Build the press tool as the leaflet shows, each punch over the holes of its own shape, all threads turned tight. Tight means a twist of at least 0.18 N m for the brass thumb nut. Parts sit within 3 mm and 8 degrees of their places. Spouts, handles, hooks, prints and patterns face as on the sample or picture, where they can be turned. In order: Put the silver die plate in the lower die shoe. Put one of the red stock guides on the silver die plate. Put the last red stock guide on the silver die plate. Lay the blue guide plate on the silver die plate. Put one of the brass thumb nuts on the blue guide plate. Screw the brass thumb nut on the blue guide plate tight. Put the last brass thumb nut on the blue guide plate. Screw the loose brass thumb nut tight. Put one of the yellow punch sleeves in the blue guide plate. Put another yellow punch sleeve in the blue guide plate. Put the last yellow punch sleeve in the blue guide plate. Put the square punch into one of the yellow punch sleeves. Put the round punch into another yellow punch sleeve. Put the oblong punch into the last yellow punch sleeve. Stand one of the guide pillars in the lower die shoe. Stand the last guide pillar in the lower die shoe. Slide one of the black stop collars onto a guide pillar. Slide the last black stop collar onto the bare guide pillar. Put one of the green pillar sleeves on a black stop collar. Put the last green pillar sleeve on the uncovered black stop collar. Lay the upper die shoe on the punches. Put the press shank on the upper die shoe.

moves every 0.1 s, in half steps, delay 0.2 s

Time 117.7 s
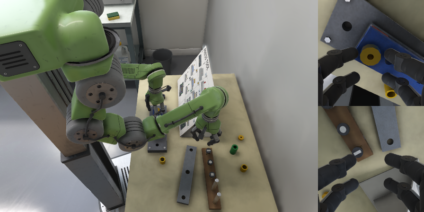C551 R538690361500600500411500546035t518474646i518525646m482525646r482474647e467648341 L483707413494600495560500420032t518524646i518476646m482477646r482523646e413647436

L515500497500388500500
L513500500500388500500
L512498502500388500500
L512498506500388500500
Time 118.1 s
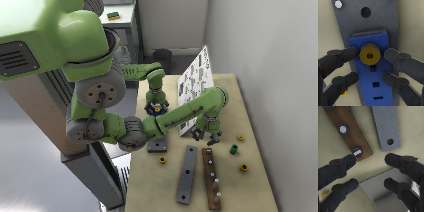C551 R538690361500600500411500546035t518474646i518525646m482525646r482474647e467648341 L486707411499600493600500492032t518524646i518476646m482476646r482524646e413651436

L511500508500388500500
L510500512500388500500
L507498513500388500500
L503500515500388500500
